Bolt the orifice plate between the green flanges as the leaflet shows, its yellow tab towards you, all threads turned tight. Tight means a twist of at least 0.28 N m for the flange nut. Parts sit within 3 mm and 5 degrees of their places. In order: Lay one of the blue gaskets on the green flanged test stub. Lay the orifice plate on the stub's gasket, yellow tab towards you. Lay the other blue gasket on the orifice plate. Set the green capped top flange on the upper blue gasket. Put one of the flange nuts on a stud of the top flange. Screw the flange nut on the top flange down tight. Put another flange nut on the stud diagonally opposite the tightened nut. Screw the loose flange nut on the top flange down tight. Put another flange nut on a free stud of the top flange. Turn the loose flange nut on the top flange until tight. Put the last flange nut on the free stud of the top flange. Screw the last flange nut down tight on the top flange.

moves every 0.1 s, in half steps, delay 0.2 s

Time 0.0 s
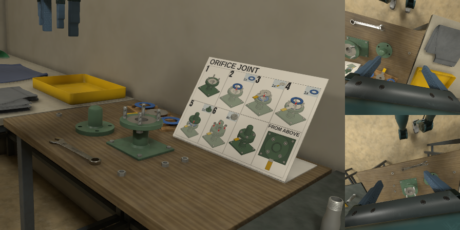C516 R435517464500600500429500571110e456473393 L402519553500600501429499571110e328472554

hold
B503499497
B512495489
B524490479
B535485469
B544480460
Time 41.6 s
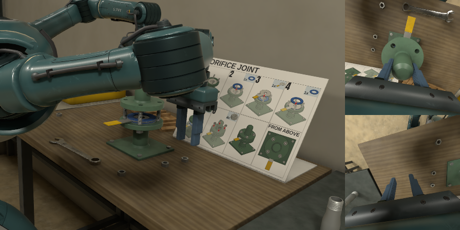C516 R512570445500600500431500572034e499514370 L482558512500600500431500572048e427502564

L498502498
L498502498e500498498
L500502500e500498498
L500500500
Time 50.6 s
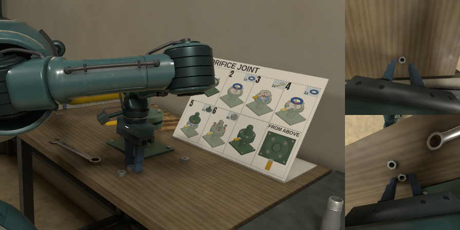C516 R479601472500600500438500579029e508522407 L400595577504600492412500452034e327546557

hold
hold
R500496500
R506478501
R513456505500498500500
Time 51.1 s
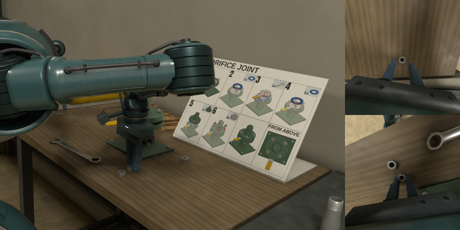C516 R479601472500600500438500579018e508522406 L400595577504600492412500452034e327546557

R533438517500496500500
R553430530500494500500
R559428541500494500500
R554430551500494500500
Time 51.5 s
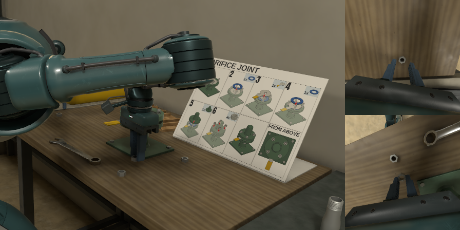C516 R485590475500600500437500577018e507517405 L400595577504600492412500452034e327546557

R546432559500492500500e488472545
R539434568500492500500
R529436576500492498500
R515440581500494498500
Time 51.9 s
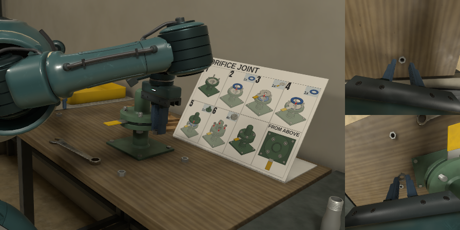C516 R497575487500600499432500574018e505511414 L400595577504600492412500452034e327546557

R500446586500494498500
R490458586502494498500
R485482570502496500500
R483500551500498500500
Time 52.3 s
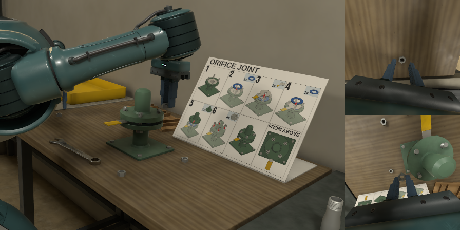C516 R499563505500600499429501570018e498509432 L400595577504600492412500452034e327546557

R490510528
R496510509
R500506500
hold
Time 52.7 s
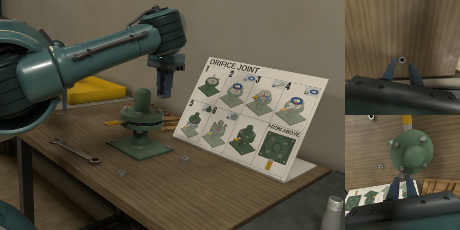C516 R496563515500600499428501569018e495510440 L400595577504600492412500452034e327546557

hold
hold
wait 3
R493510494
R488520489
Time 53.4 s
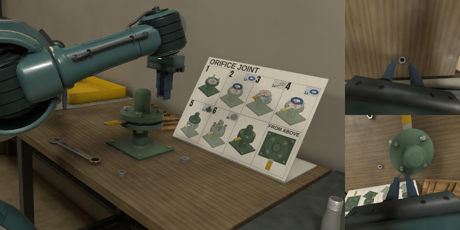C516 R496563515500600499428500569018e495510440 L400595577504600492412500452034e327546557

R490526490
R493524494
R498518498
R504512501
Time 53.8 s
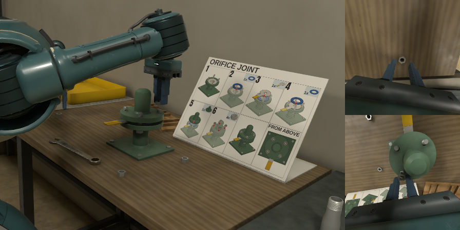C516 R494568513500600500428500569018e497512438 L400595577504600492412500452034e327546557

R505510503
R503508503
R502510500e498496500
R500510500e498496498
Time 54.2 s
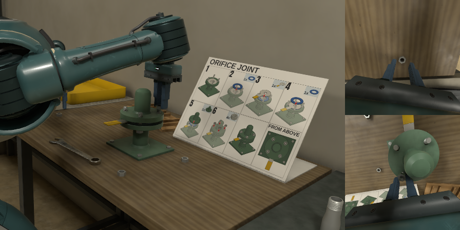C516 R495570513500600499428500569018e497513438 L400595577504600492412500452034e327546557

hold
hold
R501502496500542498500
R503502495500584498500
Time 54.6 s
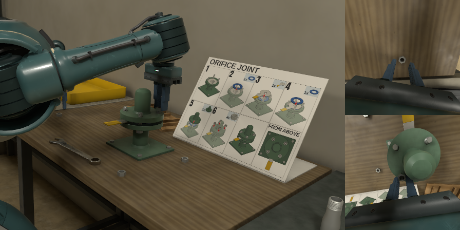C516 R494571513500600500428500569018e497513438 L400595577504600492412500452034e327546557

R501502494502598500500
R501502494502600500500
R499502494500600500500
R499500496500598500500
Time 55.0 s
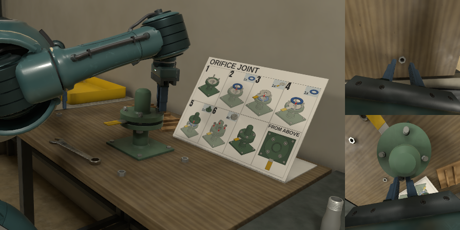C516 R495572512500600500489500599018e497510437 L400595577504600492412500452034e327546557

R497500495502598498500e493476496
R497500495502598498500
R497500497502600500500
R496500499502584500510
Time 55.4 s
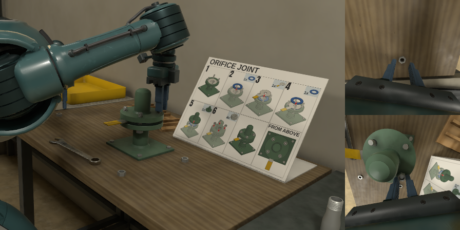C516 R495572511500600500560500580018e495506436 L400595577504600492412500452034e327546557

R500500502500508498509
R503500503500426500500
R503500505500390502500e508518502
R503500505498382500500
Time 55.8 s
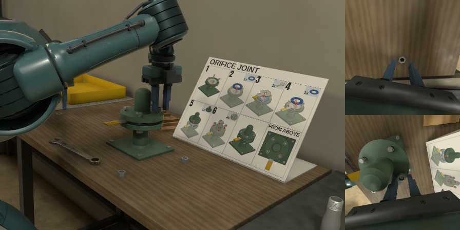C516 R494572511500600500566500575027e495506436 L400595577504600492412500452034e327546557

R501500506498382500500
R501500506498382500500
R499502506498384500500
R497500505498382500500e501512504
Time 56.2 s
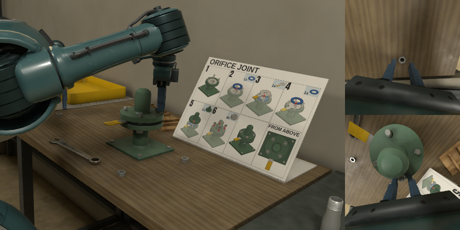C516 R495572512500600500483500598027e497511437 L400595577504600492412500452034e327546557

R497500503498384502500
R497500503498400502488
R500502502500482500500
R503500497502570498500
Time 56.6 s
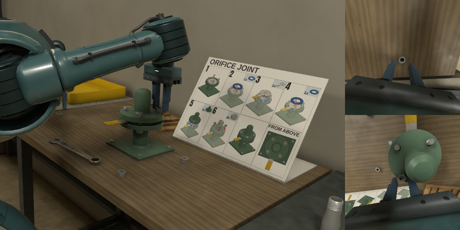C516 R494572513500600500415500552023e497514438 L400595577504600492412500452034e327546557

R503500495502610500500e497480495
R503500495502616500500
R501500494502618498500
R501500494502618500500
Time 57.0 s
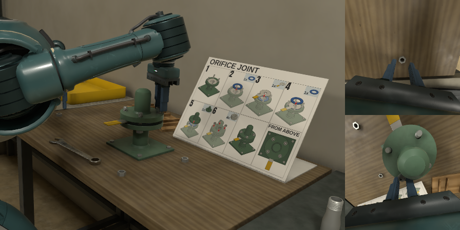C516 R495572512500600500467500595018e497511437 L400595577504600492412500452034e327546557

R499500494502618500500
R497500495502616500500
R497500497502616498500e490474498
R497500497502602498510
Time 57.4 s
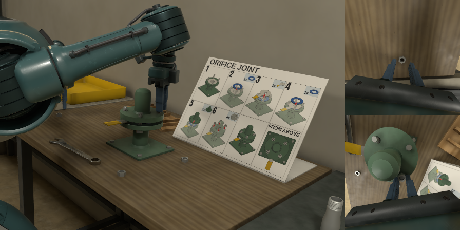C516 R494572511500600500553500585018e496508436 L400595577504600492412500452034e327546557

R500500500502518500509
R503500503500430500500
R505500505498390500500
R503500507498384500500e503518505
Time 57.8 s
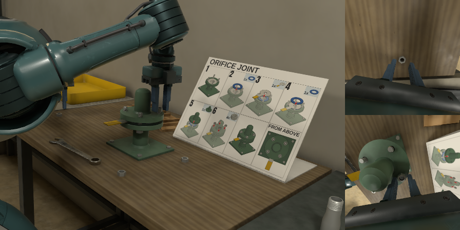C516 R494572511500600500566500575027e496507436 L400595577504600492412500452034e327546557

R501500506498382500500
R499500506498382500500
R499500504498384500500
R499500506498382502500
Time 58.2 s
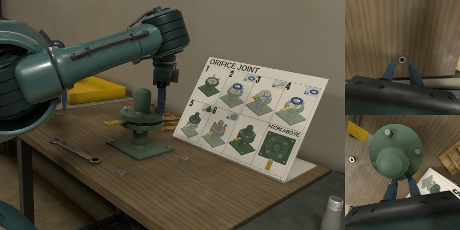C516 R495572512500600500483500599027e497511437 L400595577504600492412500452034e327546557

R497500503498382502500e501510504
R495502503498398500488
R498500500500482500500
R502500498502572500500
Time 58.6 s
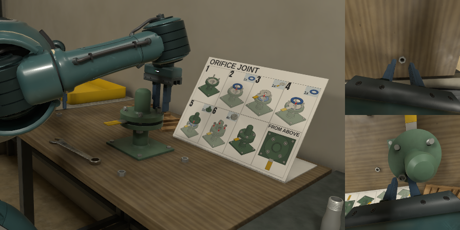C516 R494572513500600500414500552025e497514438 L400595577504600492412500452034e327546557

R505500495502610498500
R503500495502616498500
R503500495502618500500e497482497
R501500494502618500500
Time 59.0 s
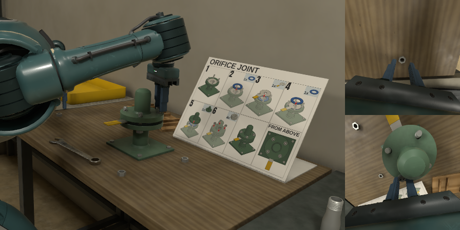C516 R495572512500600500467500594018e497512437 L400595577504600492412500452034e327546557

R499500494502618500500
R499500496502618500500e493476496
R499500496502618498500
R498500498502608498500
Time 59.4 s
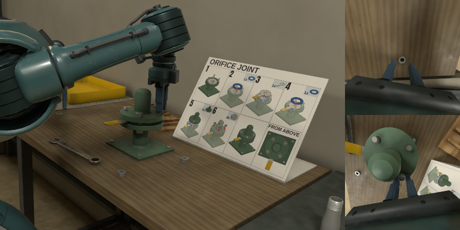C516 R494572511499600500554500584018e496507436 L400595577504600492412500452034e327546557

R498498498500568498500
R500498500500524498500
hold
hold
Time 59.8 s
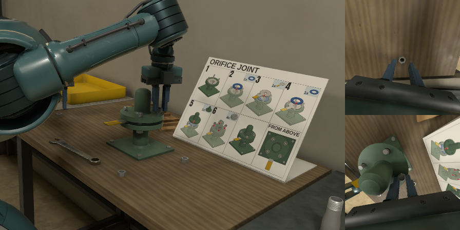C516 R494572510500600500589500546018e495504436 L400595577504600492412500452034e327546557

R503498503500450500510
R505500503500400500509
R505500505498384500500
R501500506498384500500e503516505
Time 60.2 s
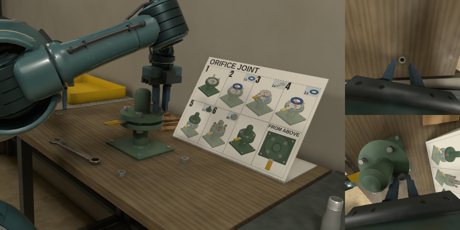C516 R494572511500600500566500575027e496507436 L400595577504600492412500452034e327546557

R499500506498384502500
R499502506498382502500
R499502504498384500500
R499500504498384500500
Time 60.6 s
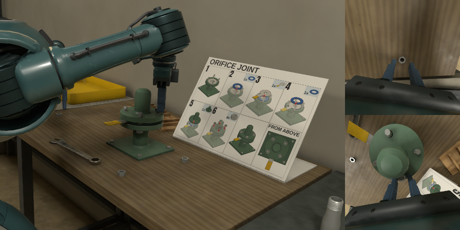C516 R495572512500600500482500598027e497511437 L400595577504600492412500452034e327546557

R497500505498384500500e501510504
R495502505500400502488
R498500500500482500500
R503500497500570500500
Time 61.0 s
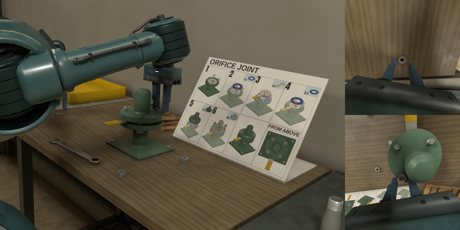C516 R494572513500600500415500552027e497514438 L400595577504600492412500452034e327546557

R505498495502610500500
R503498495502616498500e495478495
R501498494500618498500
R501498494502616500500
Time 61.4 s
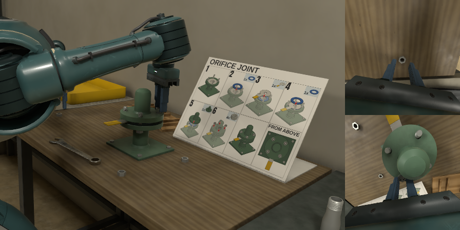C516 R495572512500600500468500595018e497512437 L400595577504600492412500452034e327546557

R499498494502618500500
R499498496502618500500
R497498495502618498500e490474498
R497498497502600498510
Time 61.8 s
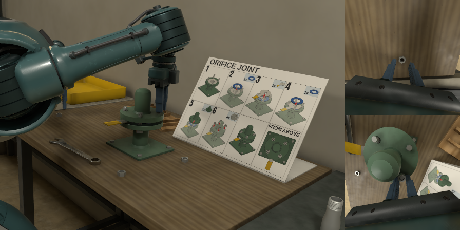C516 R494572511500600500554500584018e496508436 L400595577504600492412500452034e327546557

R500498500500518500509
R503498503498430500500
R503502505498390500500
R503502505500384500500e508518502
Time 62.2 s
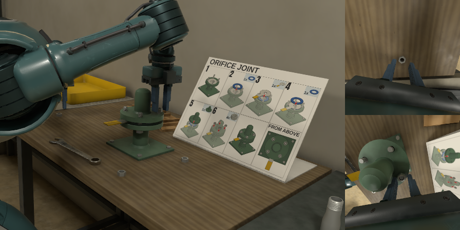C516 R494572511500600500566500575027e495507436 L400595577504600492412500452034e327546557

R501502504498384500500
R499500506498382500500
R499500506498382502500
R499500506498384502500
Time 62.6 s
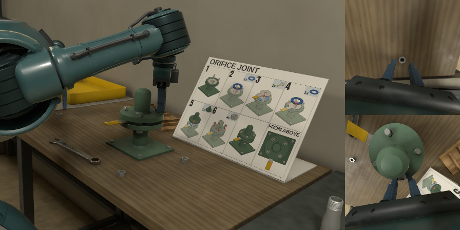C516 R495572512500600500482500598027e497511437 L400595577504600492412500452034e327546557

R497500505498382500500e501512506
R495502503498398500488
R498502500500482500500
R503500497502570500500
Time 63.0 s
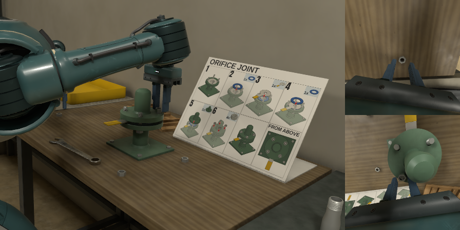C516 R494572513500600500415500552027e497515438 L400595577504600492412500452034e327546557

R505498495502610500500e497480497
R503498495500618500500
R501498494502618498500
R501498494502618498500
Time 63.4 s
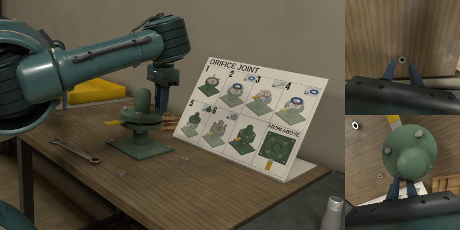C516 R495572512500600500467500595018e497512437 L400595577504600492412500452034e327546557

R499498494502618500500
R499498496502618500500e493478496
R497498495502616498500
R497498497502600498509
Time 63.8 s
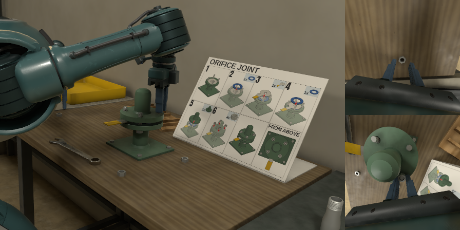C516 R494572511500600500554500584018e496508436 L400595577504600492412500452034e327546557

R500498500502518500500
R503498503500430500500
R503502505498390500500
R503502507498382500500e503516505
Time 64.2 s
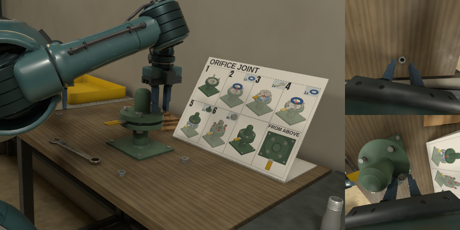C516 R494572511500600500566500575027e496507436 L400595577504600492412500452034e327546557

R501500506498384500500
R499500506498382502500
R499500506498382502500
R499500506498384500500
